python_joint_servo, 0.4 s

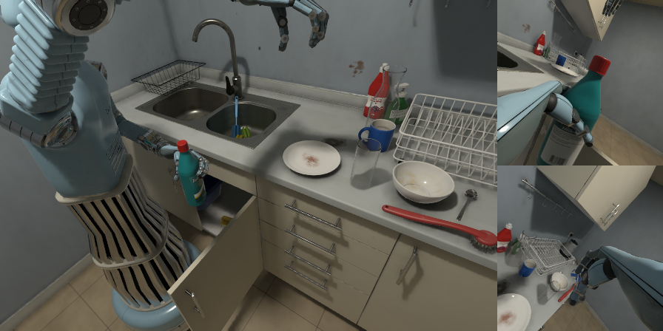R joints 140 52 -112 84 -98 71 -101, 657 -123 1282, 13 -5 -99, 93 -35 13, 53, tips 16 55 128, 25 124 128, 6 124 127, -11 125 122, -28 127 106. L joints -15 40 -40 132 3 -13 80, 306 -24 862, -7 -90 -42, -99 12 -9, 67, tips 16 -43 129, 24 -125 128, 5 -127 129, -11 -129 123, -27 -129 107. Torso joints 381. Camera 447 -744 1450, 8 77 -63, 98 -17 -8
right.servo_j([2.443, 0.906, -1.948, 1.458, -1.708, 1.235, -1.755])
right.gripper.move(0.053)
right.move_thumb(0.016, 0.055, 0.128)
right.move_index(0.025, 0.124, 0.128)
right.move_middle(0.006, 0.124, 0.127)
right.move_ring(-0.011, 0.125, 0.122)
right.move_little(-0.028, 0.127, 0.106)
left.servo_j([-0.261, 0.695, -0.691, 2.305, 0.047, -0.219, 1.400])
left.gripper.move(0.067)
left.move_thumb(0.016, -0.043, 0.129)
left.move_index(0.024, -0.125, 0.128)
left.move_middle(0.005, -0.127, 0.129)
left.move_ring(-0.011, -0.129, 0.123)
left.move_little(-0.027, -0.129, 0.107)
torso.move(0.381)

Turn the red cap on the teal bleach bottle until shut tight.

right.servo_j([2.444, 0.905, -1.949, 1.461, -1.710, 1.236, -1.750])
right.move_thumb(0.016, 0.054, 0.127)
right.move_middle(0.006, 0.124, 0.128)
left.servo_j([-0.238, 0.466, -0.691, 2.214, -0.035, -0.317, 1.355])
left.gripper.move(0.052)
left.move_thumb(0.017, -0.056, 0.129)
left.move_index(0.024, -0.113, 0.128)
left.move_middle(0.005, -0.120, 0.128)
left.move_ring(-0.011, -0.126, 0.124)
left.move_little(-0.027, -0.127, 0.108)
